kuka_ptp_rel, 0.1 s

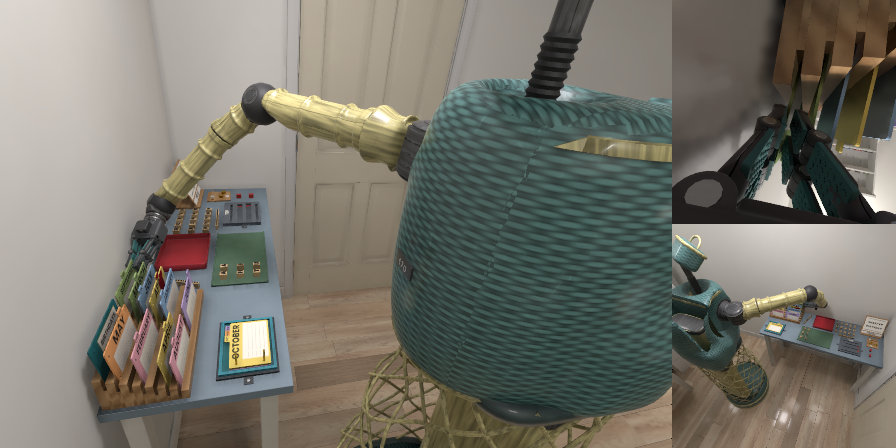R joints 97 51 25 66 27 -69 -128, 781 -474 946, 18 90 -40, -96 24 11, 8. Torso joints 826. Base. Camera 441 429 1596, -23 -84 -50, -97 21 8

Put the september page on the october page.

PTP_REL {A1 0.02, A2 -0.04, A3 0.01, A4 0.10, A5 0.00, A6 0.15, A7 0.00}
GRIP(9.0)
